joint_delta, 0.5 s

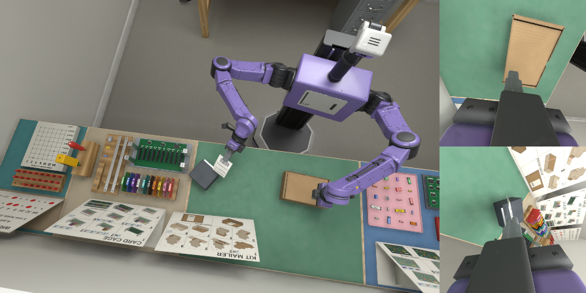R joints 126 75 68 120 -85 -93 2, 548 -356 201, 63 -21 -74, 70 -24 67, 0. L joints 122 14 62 65 -20 -107 -7, 585 84 192, 0 0 -100, -99 -12 0, 0. Torso joints 639. Base. Camera 795 -285 1243, -27 -11 -96, -33 94 -2

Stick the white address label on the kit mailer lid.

R485314528529535503628499 L488492500480496501485500 B500500500
